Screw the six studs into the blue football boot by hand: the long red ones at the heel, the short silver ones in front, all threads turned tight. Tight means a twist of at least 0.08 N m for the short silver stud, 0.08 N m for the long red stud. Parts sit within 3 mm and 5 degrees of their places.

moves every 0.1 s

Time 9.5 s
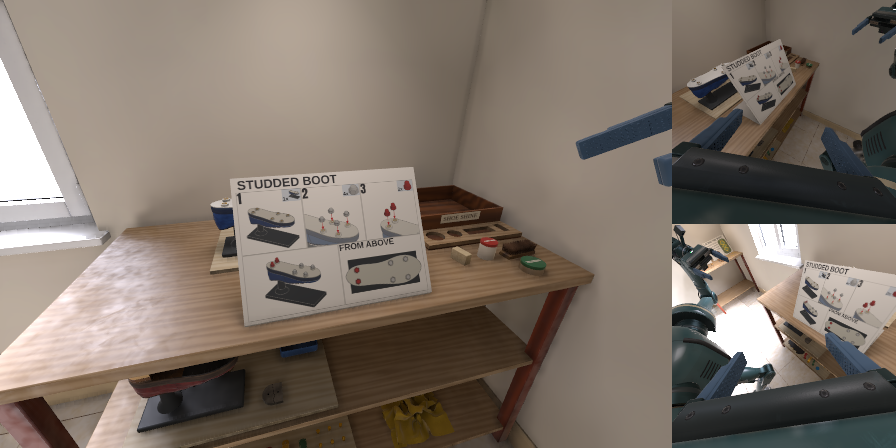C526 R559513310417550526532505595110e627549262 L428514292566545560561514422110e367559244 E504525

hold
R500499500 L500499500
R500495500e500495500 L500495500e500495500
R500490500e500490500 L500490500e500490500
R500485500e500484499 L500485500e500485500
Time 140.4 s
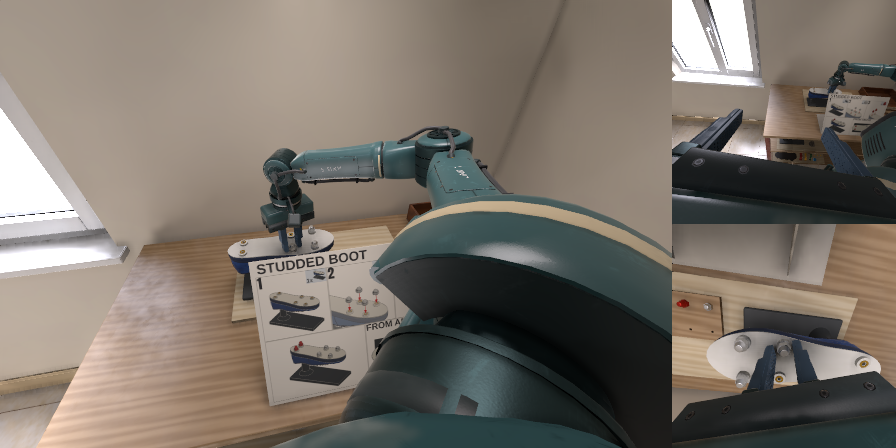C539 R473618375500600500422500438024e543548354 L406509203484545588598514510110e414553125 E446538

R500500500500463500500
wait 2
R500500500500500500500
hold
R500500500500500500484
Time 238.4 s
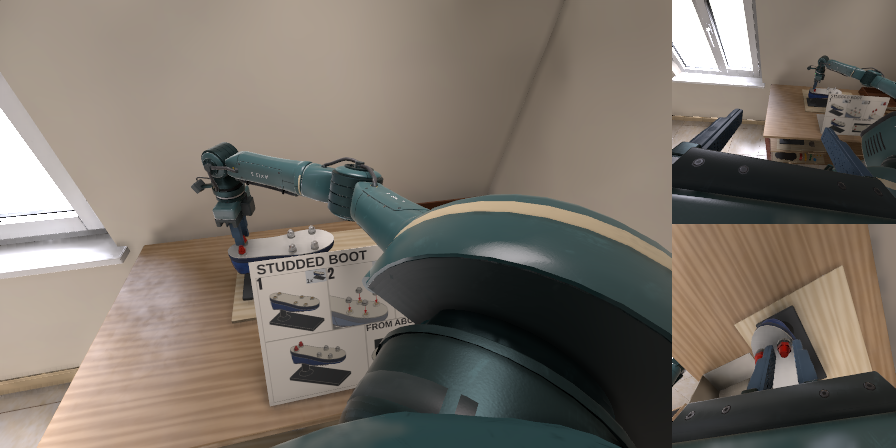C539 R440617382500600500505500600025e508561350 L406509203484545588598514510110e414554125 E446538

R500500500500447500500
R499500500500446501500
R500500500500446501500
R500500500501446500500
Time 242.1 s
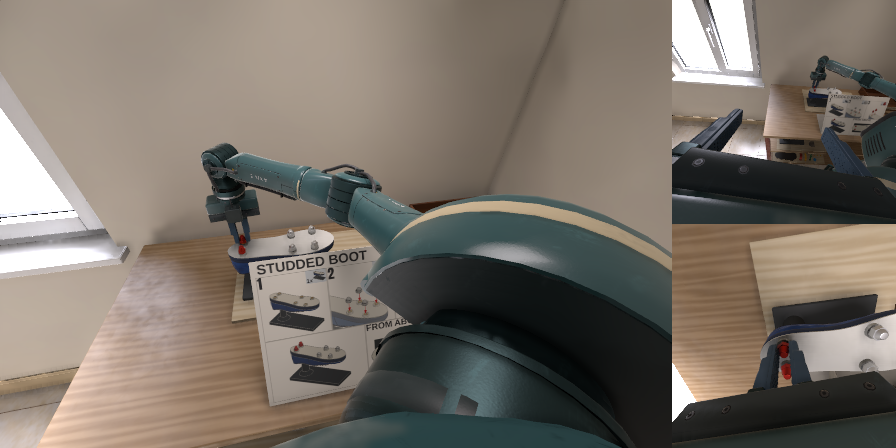C539 R440617382500600500598500521015e507564349 L406509203484545588598514510110e414554125 E446538

R500501499499557499500
R500501499499557499500
R500501499500556499500
R500501499499556499500
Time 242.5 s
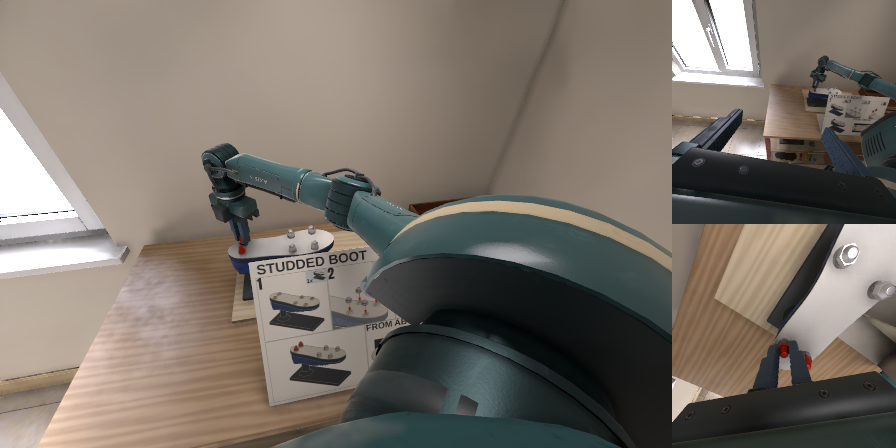C539 R440617382500600500580500440015e507565348 L406509203484545588598514510110e414554125 E446538

R500501499499556500500
R500501499499542500500
R500501499499519500500
hold
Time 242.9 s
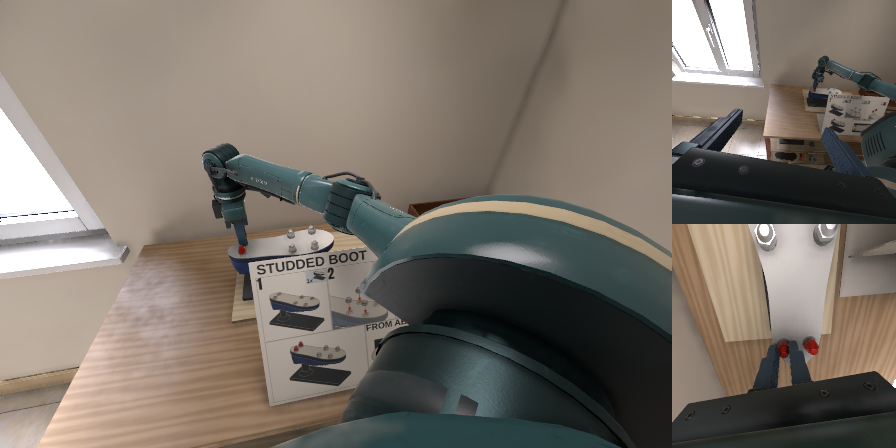C539 R440617382500600500534500406015e507567348 L406509203484545588598514510110e414554125 E446538

hold
R500500500500500500500
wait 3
R500500500500500500510
R500500500500500500509
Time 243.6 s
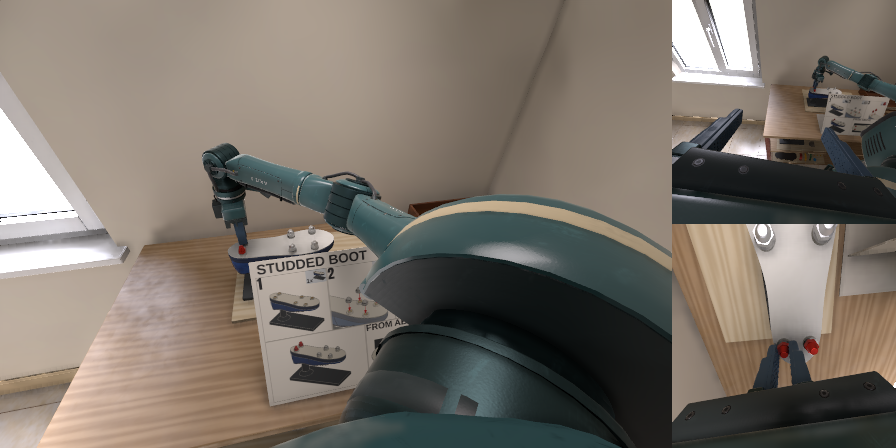C539 R440617382500600500533500406019e507567348 L406509203484545588598514510110e414554125 E446538

hold
hold
R500500500500497500500
R500500500500479500500
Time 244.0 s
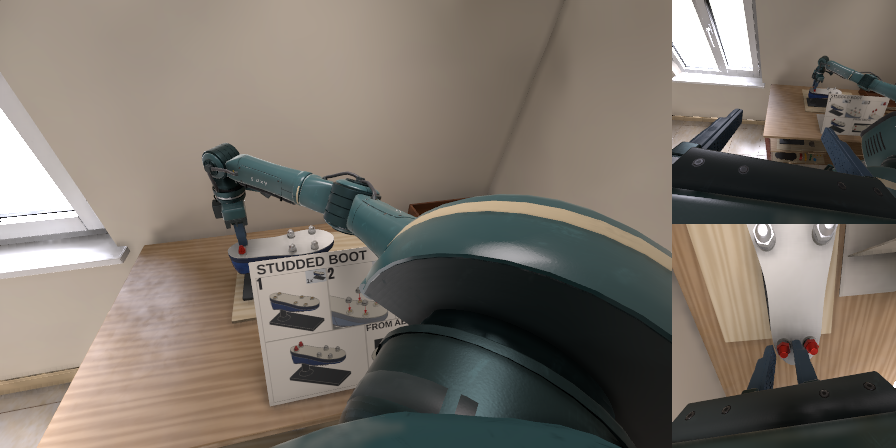C539 R440617382500600500535500406024e507567348 L406509203484545588598514510110e414554125 E446538

R500500500500459500500
R500500500500449500500
R500500500500447501500
R500500500501446501500
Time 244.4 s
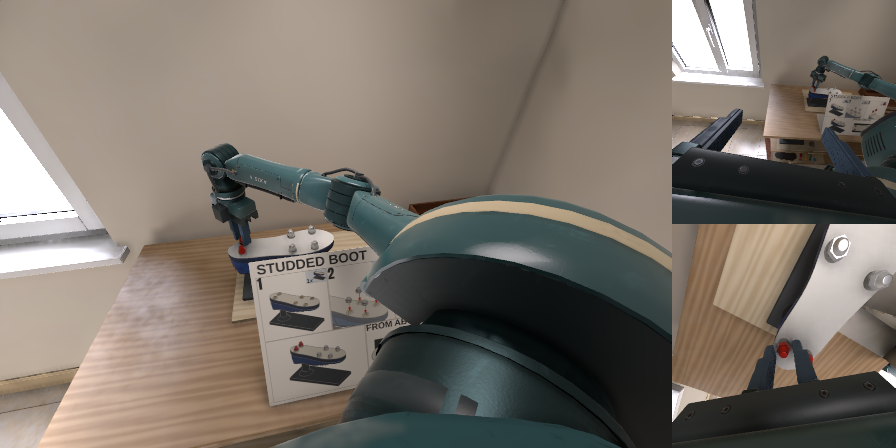C539 R440617382500600499586499450024e507565348 L406509203484545588598514510110e414554125 E446538

R500500500501446501500
R500500500500446500500
R500500500500445500500
R500500500501445501500
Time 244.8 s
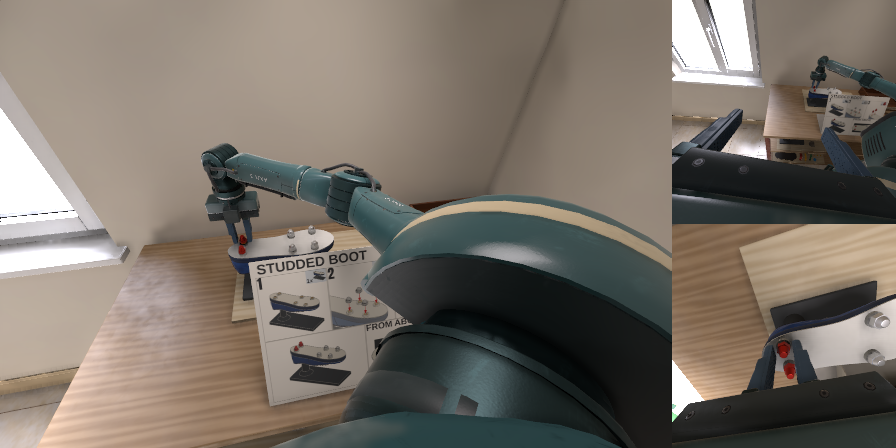C539 R440617382501600500596499528024e507563349 L406509203484545588598514510110e414554125 E446538

R500500500501446501500
R500500500500446501500
R500500500500447500500
R500500500500447500500
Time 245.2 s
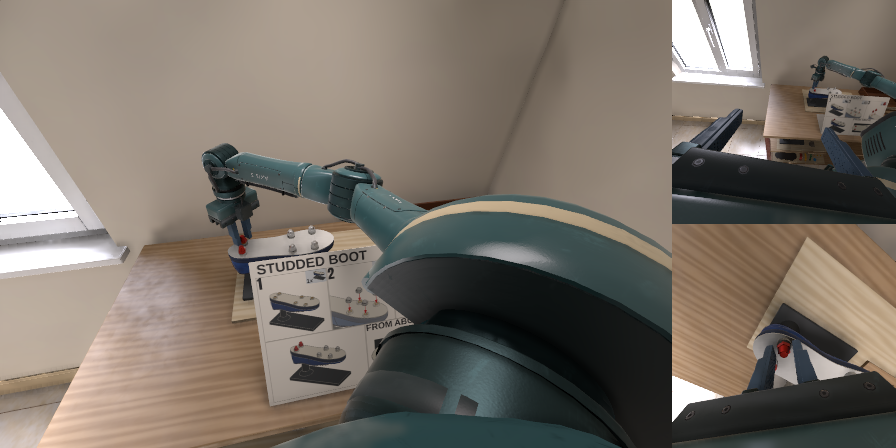C539 R440617382500600500547500588024e508561350 L406509203484545588598514510110e414554125 E446538

R500499500500446501500
R500500500501445501500
R500500500501446501500
R500500500500446500500
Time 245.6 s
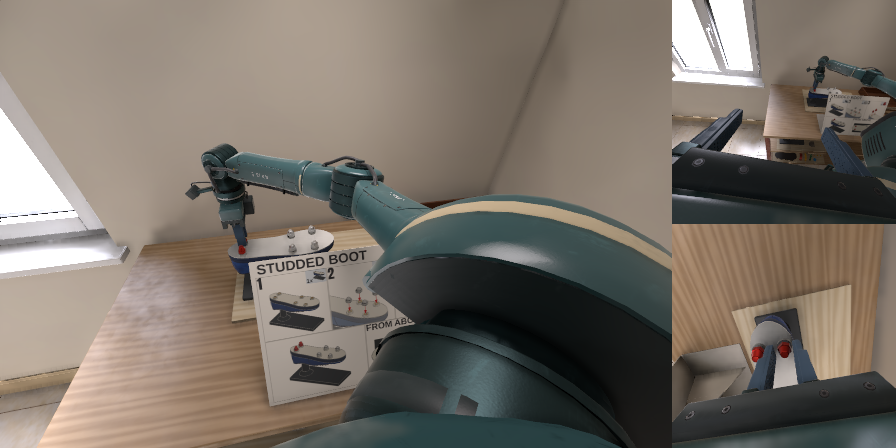C539 R440617382500600501468499595024e508560350 L406509203484545588598514510110e414554125 E446538

R500500500500446500500
R499500500500445501500
R500500500500446501500
R500500501501447500500
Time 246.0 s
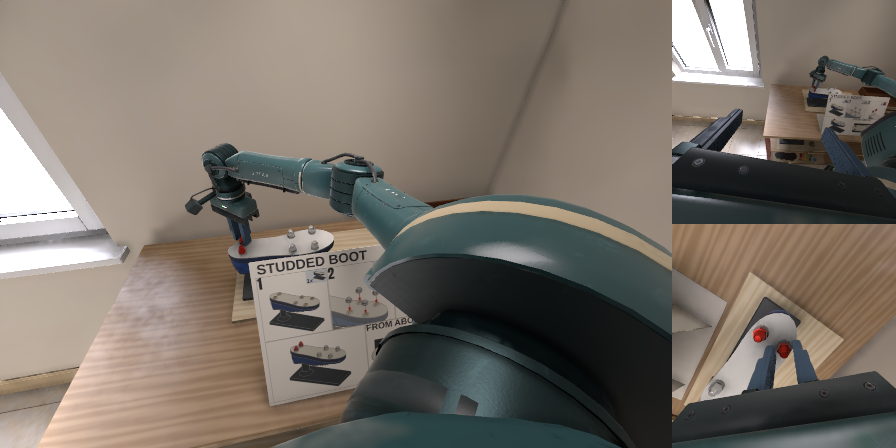C539 R440617382500600500409500542024e508559350 L406509203484545588598514510110e414554125 E446538

R500500500501446500500
R500500500500446501500
R500500500500446501500
R500500500501446500500
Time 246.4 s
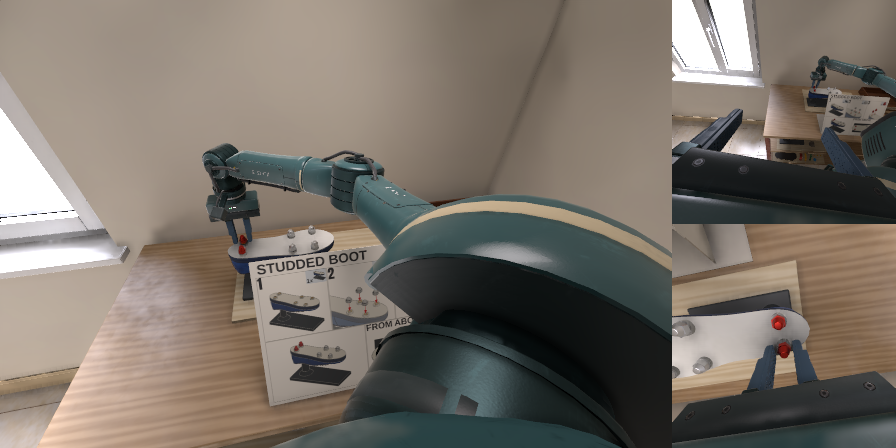C539 R440617382499600500403499474024e508558351 L406509203484545588598514510110e414554125 E446538

R500500500501448500500
R500500500500466500500
R500500500
R500500500500498500500
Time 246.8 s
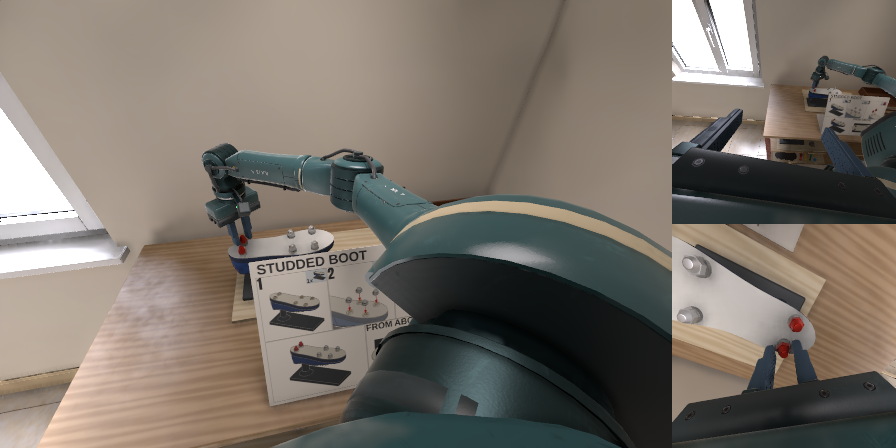C539 R440617382500600500435500424024e508557351 L406509203484545588598514510110e414554125 E446538

R500500500
R500500500500500500487
hold
hold
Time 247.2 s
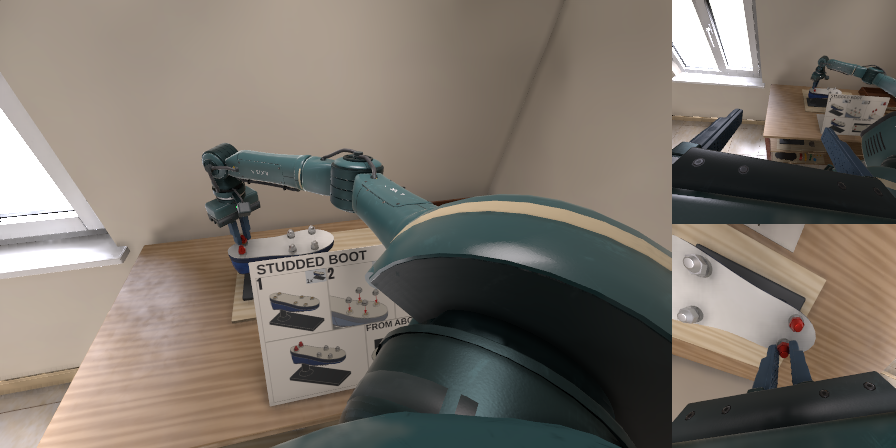C539 R440617382500600500436500424016e508557351 L406509203484545588598514510110e414554125 E446538

hold
R500500500500503500500
R500500500500521500494
R500500500500543500500
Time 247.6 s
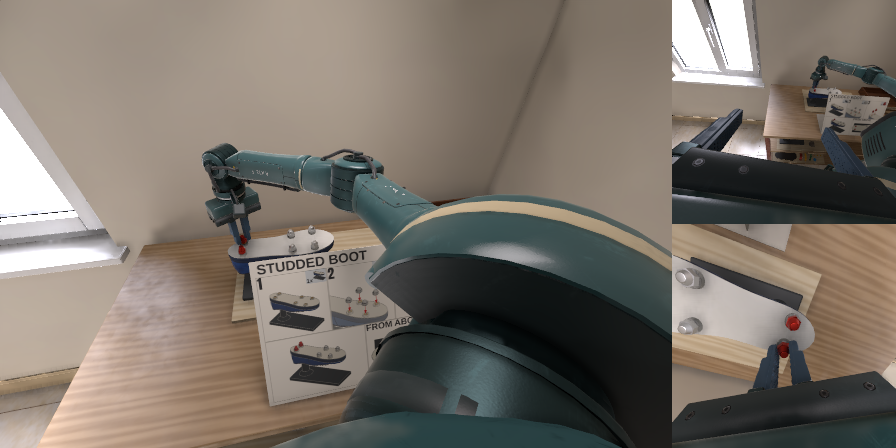C539 R440617382500600500421500439016e508557351 L406509203484545588598514510110e414554125 E446538

R500500500499554500500
R500500500499556500500
R500500500499556499500
R500500500499557499500
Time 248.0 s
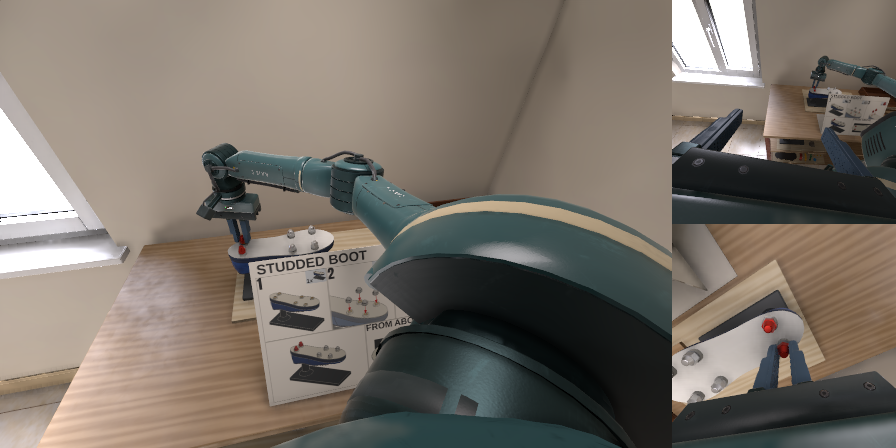C539 R440617382500600500402500518015e508558351 L406509203484545588598514510110e414554125 E446538

R500500500500556499500
R500500500500556499500e500506498
R500500500500557500500
R500500500499557500500
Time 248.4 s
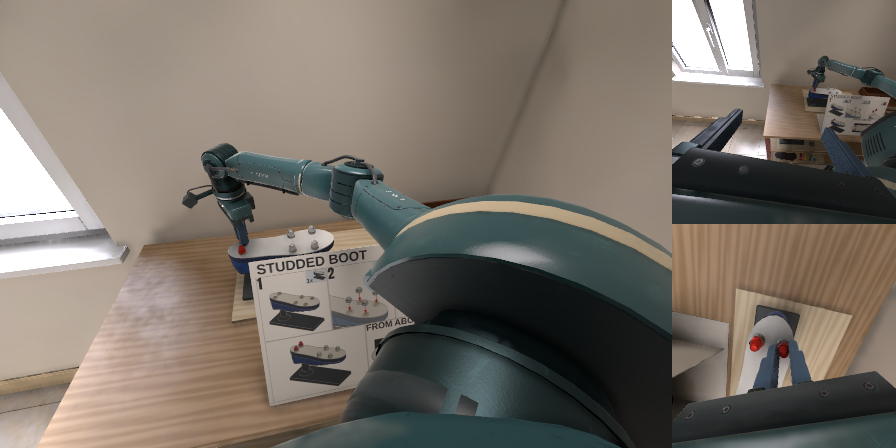C539 R440617382500600501447499585015e508560350 L406509203484545588598514510110e414553125 E446538

R500500500499556500500
R500500500500556499500
R500500500500556499500
R500500500499556499500
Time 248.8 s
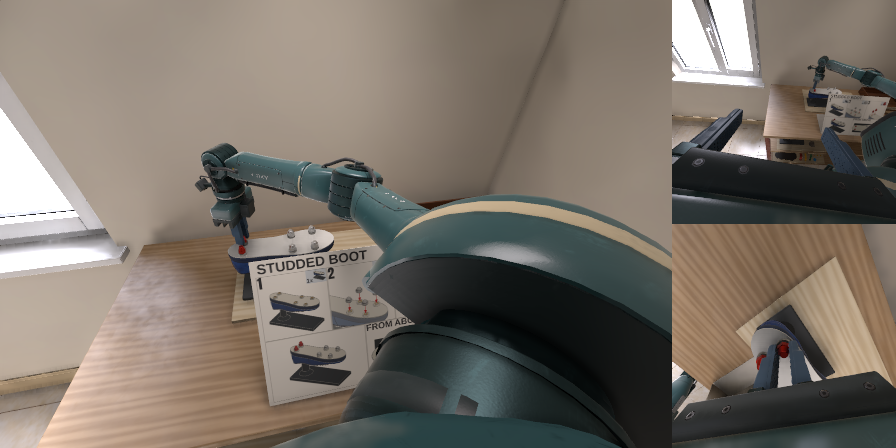C539 R440617382500600500528500596015e508561350 L406509203484545588598514510110e414553125 E446538

R500500500499556500500
R500500500500556500500
R500500500500556499500
R500500500499557499500
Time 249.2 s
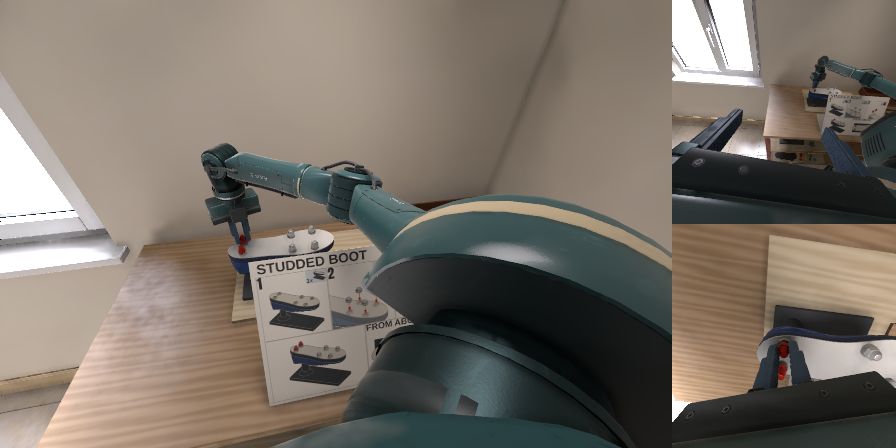C539 R440617382500600500590500544015e507562349 L406509203484545588598514510110e414553125 E446538

R501500500499557500500
R501500499500556500500
R500501499499556499500
R500501499499557499500
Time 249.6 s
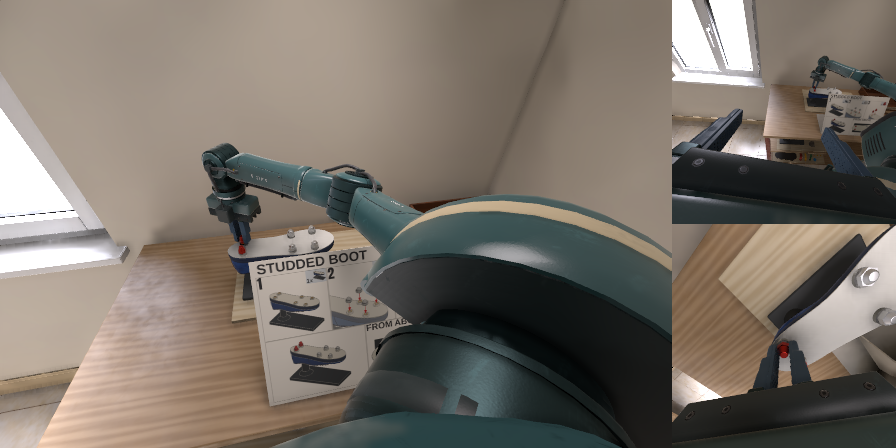C539 R440617382500600500593500462015e507564349 L406509203484545588598514510110e414553125 E446538

R500501500499556499500
R501501500499556499500e498507497
R501501500499557499500
R500501500499554499500
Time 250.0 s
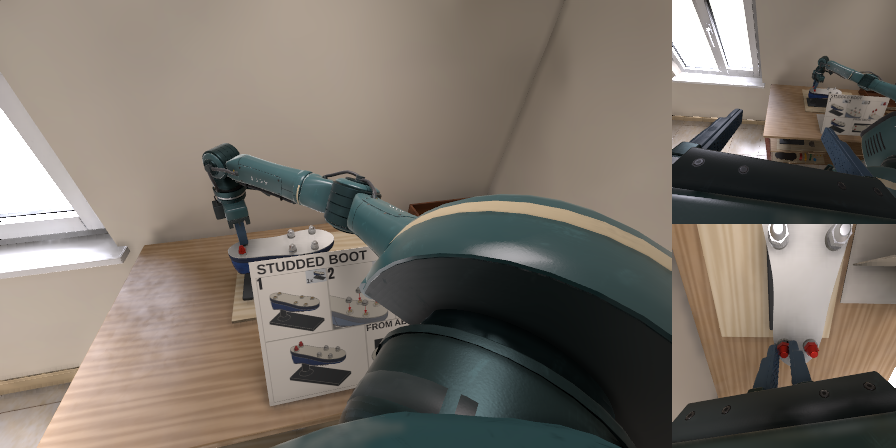C539 R440617382500600500534500406015e507566348 L406509203484545588598514510110e414554125 E446538

R500501500500535499500
R501501500500514500500
hold
hold
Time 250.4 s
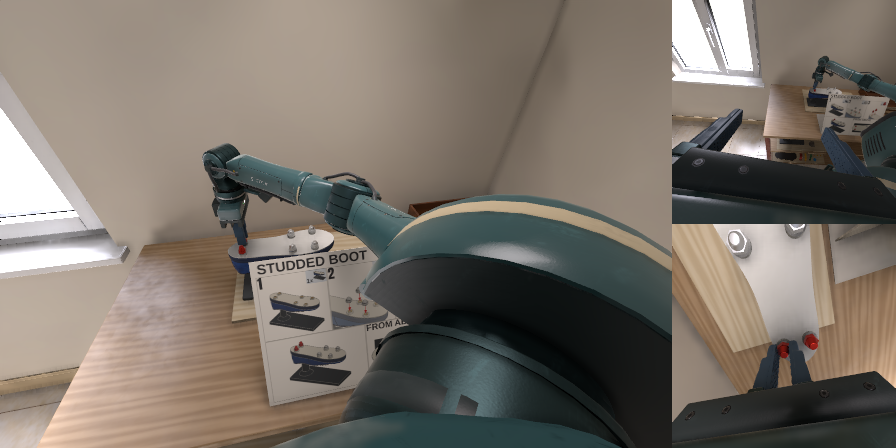C539 R440617382499600500513500401015e507567348 L406509203484545588598514510110e414554125 E446538

R500501500500500499510
R500501500500500499509
R500500500
hold
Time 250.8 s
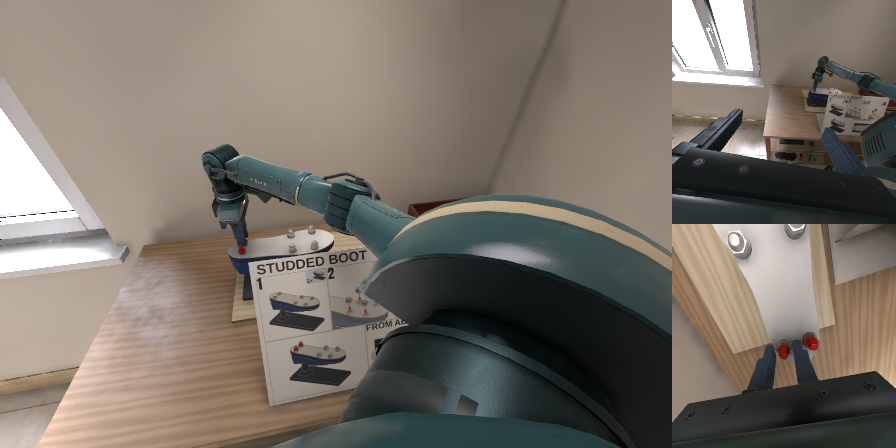C539 R440618382500600500513500401024e506567347 L406509203484545588598514510110e414554125 E446538

R500499500500497501500
R500499500500479501500
R500500500500459500500
R500500500500449500500
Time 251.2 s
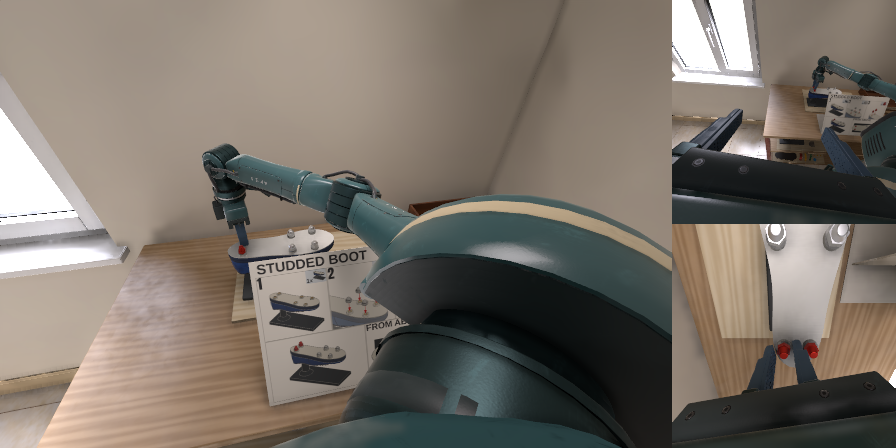C539 R440618382500600500551500414024e507566348 L406509203484545588598514510110e414554125 E446538

R499500500500446501500
R500500500501446501500
R500500500501446501500
R500499500500446500500
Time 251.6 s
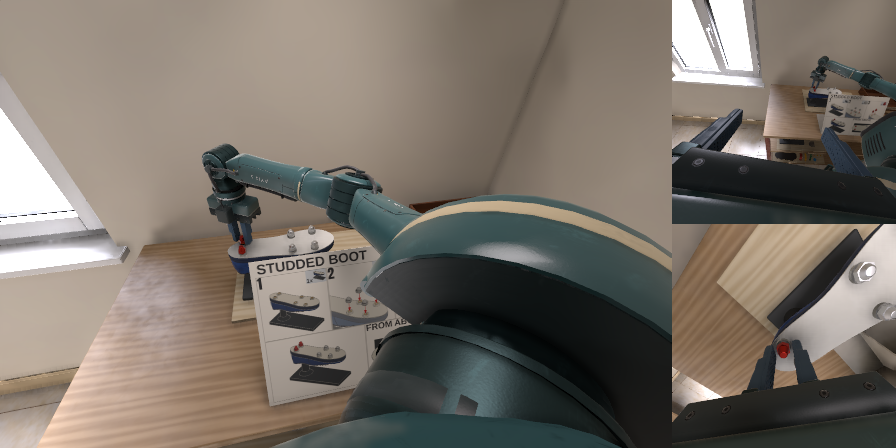C539 R440618382500600500597500477024e507564349 L406509203484545588598514510110e414554125 E446538

R500500500500446500500
R499500500500446501500
R500500500501446501500
R500500500501446501500
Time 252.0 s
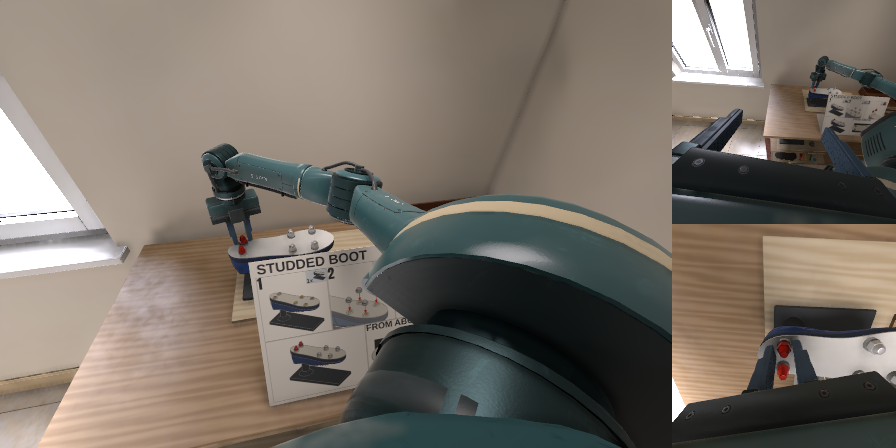C539 R440618382500600500584500555024e507562349 L406509203484545588598514510110e414554125 E446538

R500500500500446500500
R500500500500446500500
R500500500500446501500
R500500500501446501500
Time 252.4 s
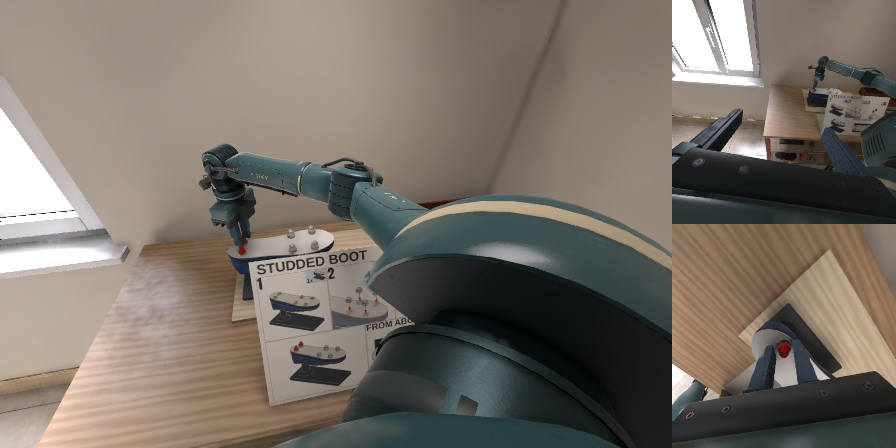C539 R440618382500600500519500598024e508561350 L406509203484545588598514510110e414554125 E446538

R500499500501446501500
R500500500500446500500
R500500500500446500500
R499500500500445501500
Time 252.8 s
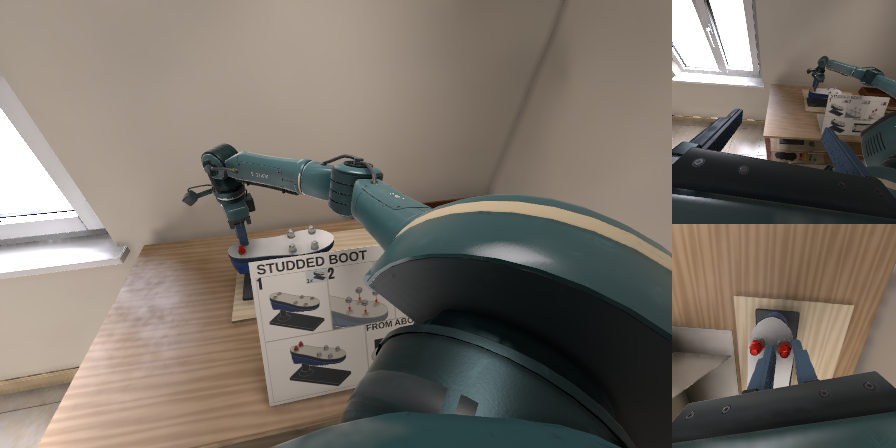C539 R440618382500600500442500581024e508559350 L406509203484545588598514510110e414554125 E446538

R500500500500446501500
R500500500501447501500
R500500500501446500500
R500500500500446500500
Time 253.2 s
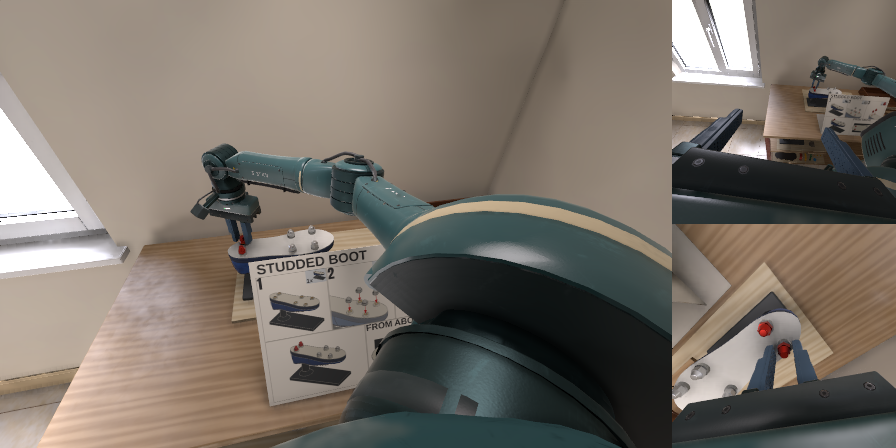C539 R440618382500600500401500515024e508558351 L406509203484545588598514510110e414554125 E446538

R500500500500445500500
R500500500500446501500
R500499500500449501500
R500500500501466500500
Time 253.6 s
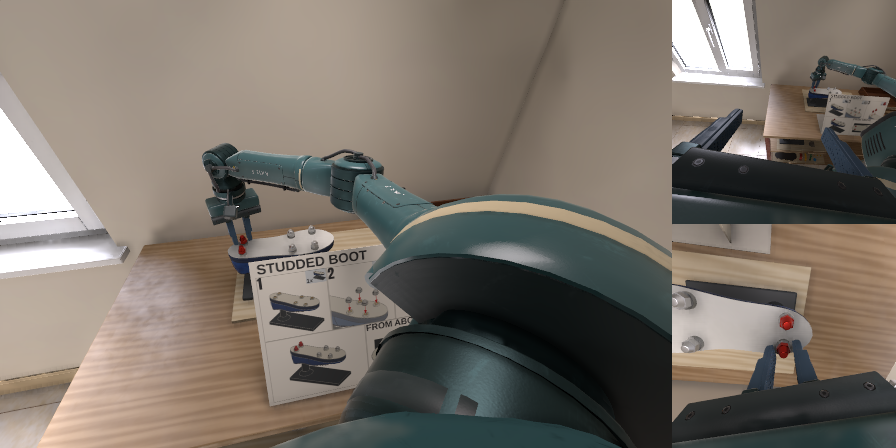C539 R440617382499600500418499443024e508557351 L406509203484545588598514510110e414554125 E446538

hold
R500500500500498500500
hold
hold
R500500500500500500487
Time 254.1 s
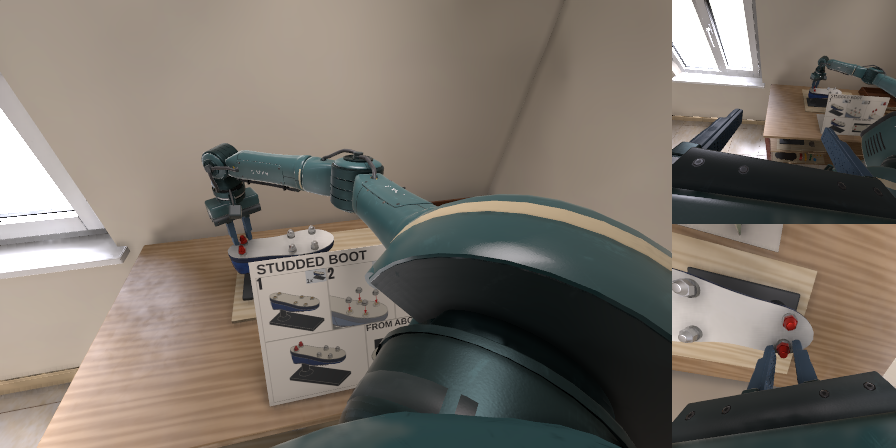C539 R440617382500600500421500439024e508557351 L406509203484545588598514510110e414554125 E446538

hold
hold
hold
R499500500500503500500
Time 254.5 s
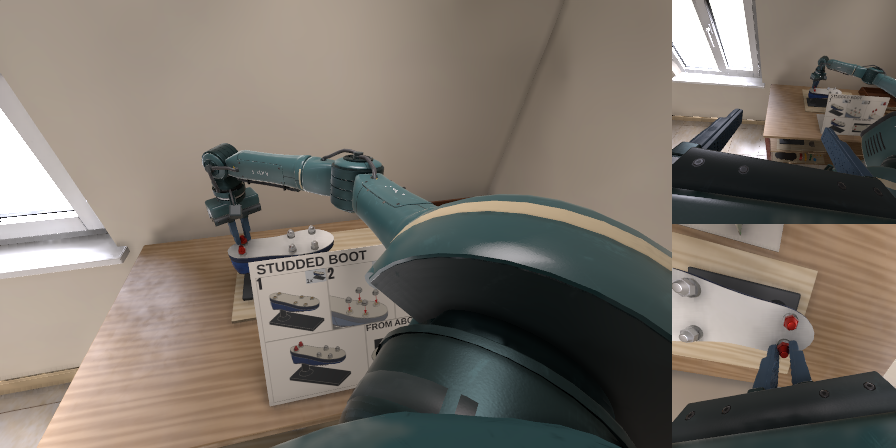C539 R440617382500600500421500439016e508557351 L406509203484545588598514510110e414554125 E446538

R500500500500521500494
R500500500500542500500
R500500500499553500500
R500500500499557500500
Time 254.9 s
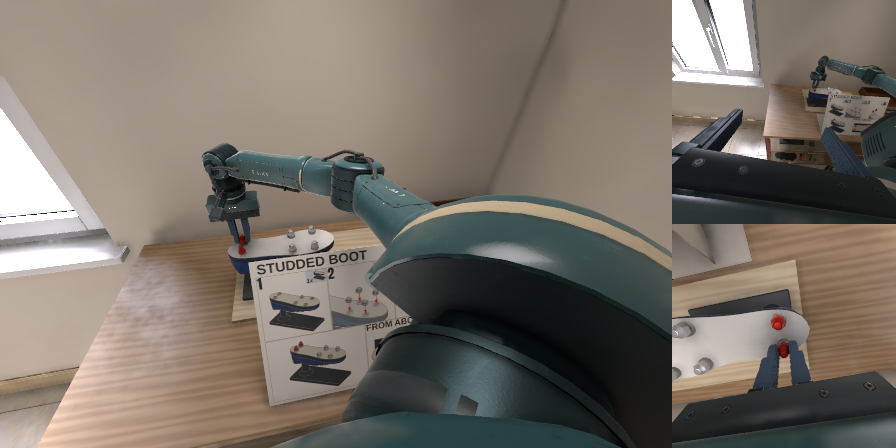C539 R440617382500600500401500486015e508558351 L406509203484545588598514510110e414554125 E446538

R500501500499557499500
R500501500499556499500
R500501500500556499500e499506498
R500501500500556499500
